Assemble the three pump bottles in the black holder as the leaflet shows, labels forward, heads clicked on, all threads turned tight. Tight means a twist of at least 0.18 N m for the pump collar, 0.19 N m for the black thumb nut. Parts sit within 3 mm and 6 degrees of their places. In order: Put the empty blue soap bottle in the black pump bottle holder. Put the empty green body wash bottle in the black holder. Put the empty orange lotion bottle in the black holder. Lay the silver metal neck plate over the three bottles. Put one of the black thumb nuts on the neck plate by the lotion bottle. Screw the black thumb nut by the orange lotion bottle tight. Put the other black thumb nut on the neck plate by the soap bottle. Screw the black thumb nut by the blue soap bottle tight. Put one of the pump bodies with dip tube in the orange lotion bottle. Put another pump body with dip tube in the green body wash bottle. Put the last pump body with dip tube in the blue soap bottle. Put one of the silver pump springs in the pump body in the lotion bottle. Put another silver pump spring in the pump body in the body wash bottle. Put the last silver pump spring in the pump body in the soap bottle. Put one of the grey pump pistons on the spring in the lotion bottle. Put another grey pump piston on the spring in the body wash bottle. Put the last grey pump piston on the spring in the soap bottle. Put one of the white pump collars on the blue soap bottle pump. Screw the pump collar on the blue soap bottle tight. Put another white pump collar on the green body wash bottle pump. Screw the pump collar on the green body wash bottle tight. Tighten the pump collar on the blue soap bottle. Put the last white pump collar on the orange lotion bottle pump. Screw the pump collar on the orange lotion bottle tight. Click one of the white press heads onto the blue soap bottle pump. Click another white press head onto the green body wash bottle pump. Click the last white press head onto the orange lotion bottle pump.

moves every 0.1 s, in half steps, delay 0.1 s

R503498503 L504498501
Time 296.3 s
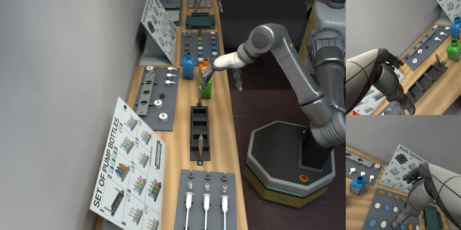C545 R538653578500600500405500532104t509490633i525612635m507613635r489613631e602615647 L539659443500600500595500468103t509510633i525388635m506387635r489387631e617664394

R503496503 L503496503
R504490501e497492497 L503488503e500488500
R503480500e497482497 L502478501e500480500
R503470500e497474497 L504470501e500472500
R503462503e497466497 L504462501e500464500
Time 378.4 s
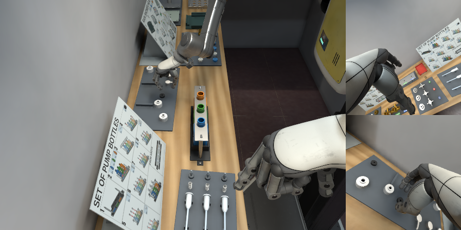C545 R485705499500600501400500504037t514524634i526577635m507578635r489543571e557606558 L537595303500600500600500496073t509510633i516388634m506453580r489456572e626600278

R474562541499500502500
R484542528
R494522513
hold
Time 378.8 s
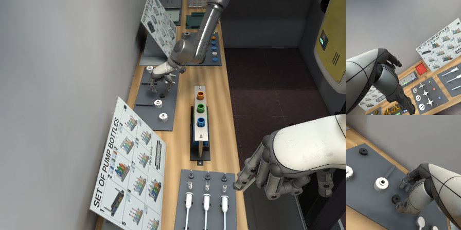C545 R479717507500600500400500504037t514524634i526577635m507578635r489543571e558615556 L537595303500600500600500496073t509510633i516388634m506453580r489456572e626600278

hold
R502498501500500500500
hold
hold
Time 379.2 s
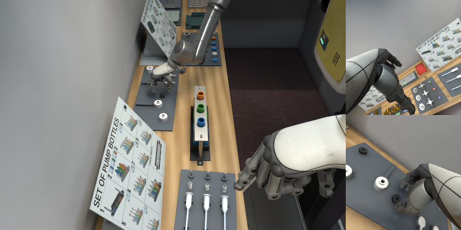C545 R479717507500600500400500504037t514524634i526577635m507578635r489543571e558615556 L537595303500600500600500496073t509510633i516388634m506453580r489456572e626600278

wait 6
R502500501
R502510501
R503522500
R503528500
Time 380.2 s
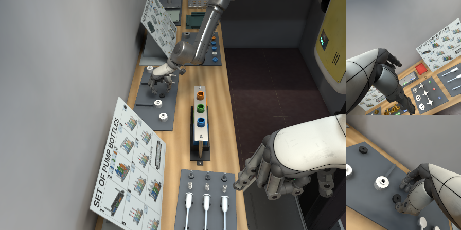C545 R479718507500600500400500504037t514524634i526577635m507578635r489543571e558616555 L537595303500600500600500496073t509510633i516388634m506453580r489456572e626600278

R503526503
R503516503
hold
hold
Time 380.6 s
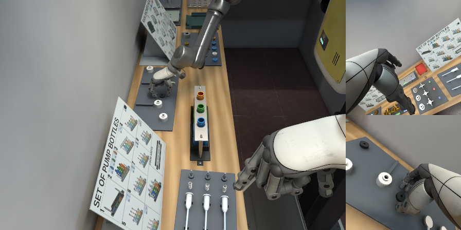C545 R479723507500600500400500504037t514524634i526577635m507578635r489543571e558620554 L537595303500600500600500496073t509510633i516388634m506453580r489456572e626600278

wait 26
Rt500503500i500499500m500499500
Rt501506500i500496500m500495500
Rt501506500i500492500m500492500
Rt501506500i500495500m500495500
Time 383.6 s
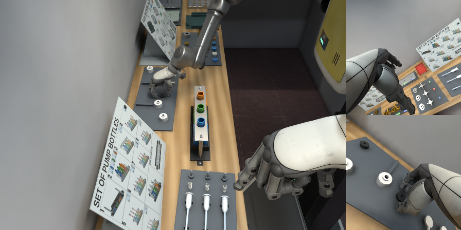C545 R479723507500600500400500504031t515527635i526575635m507575635r489543571e558620554 L537595303500600500600500496073t509510633i516388634m506453580r489456572e626600278

Rt501505500i500495500m500495500
Rt501505500i500496500m500496500
Rt500503499i500497500
Rt501508498i499496499m500496499r500500497
